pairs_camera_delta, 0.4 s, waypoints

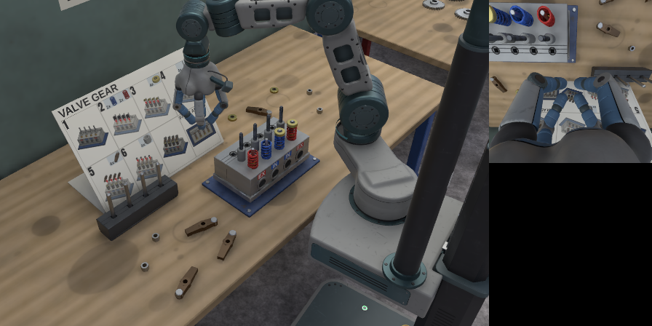R -107 -113 1297, 1 75 67, -100 3 -3, 26, tips 0 -22 157, 22 0 157, 0 23 157, -22 0 158. Base. Camera 996, -1 -75 -67

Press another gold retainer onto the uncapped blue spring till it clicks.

position x=+36 y=-84 z=+126 rotation rx=-0.1 ry=+0.0 rz=+0.1 grip=+1 thumb thumb_x=+0 thumb_y=+0 thumb_z=+0 index index_x=+0 index_y=+0 index_z=+0 middle middle_x=+0 middle_y=+0 middle_z=+0 ring ring_x=-1 ring_y=+0 ring_z=+0 | base forward=+0 left=+0 turn_left=+0.0
